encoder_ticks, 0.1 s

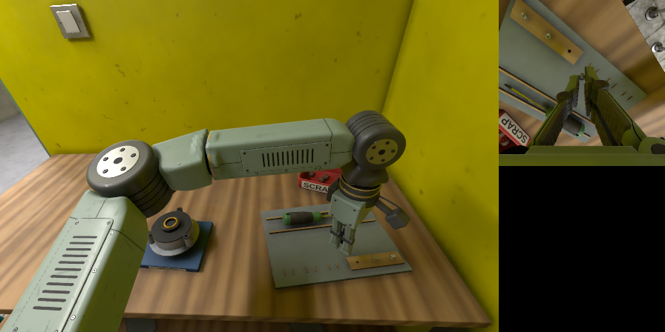R joints -23 103 85 93 77 94 46, 711 -224 79, 1 0 -100, -89 45 -1, 7. Torso joints 608. Base. Camera 359 -165 511, 75 30 -58, 33 -94 -6
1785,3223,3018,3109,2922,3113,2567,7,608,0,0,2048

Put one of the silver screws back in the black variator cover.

1680,3236,2975,3180,2892,3137,2545,0,607,0,0,2048
